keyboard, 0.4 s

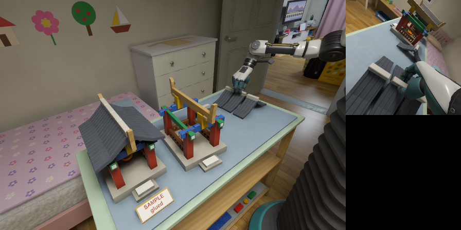R 359 446 882, 0 100 0, -82 0 -58, 11, tips 15 34 124, 23 59 125, 5 59 124, -10 40 61, -21 40 55. Base. Camera 545, -4 55 84, 100 7 0

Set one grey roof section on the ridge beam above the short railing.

> r23 x11 ring 0 0 -3
